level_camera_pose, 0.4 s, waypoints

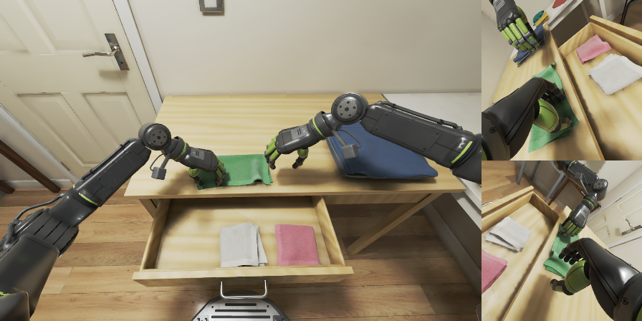R 127 445 372, -4 100 8, -100 -4 0, 49, tips 15 15 124, 21 79 125, 4 79 125, -12 79 122, -27 81 109. L -102 524 366, 4 100 0, -99 4 -9, 37, tips 15 -21 124, 21 -73 125, 4 -73 125, -12 -73 122, -28 -75 109. Base. Head 0 49. Camera 1347, 0 75 66, 100 0 0
R532611343496600508400496500049t500500500i500500500m500500500r500500500l500500500 L474631342504600500401504491037t500500500i500500500m500500500r500500500l500500500 B500500500 E500500

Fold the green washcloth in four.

R532611343496600508400496501049l500499500 L475632342504600500401504491037
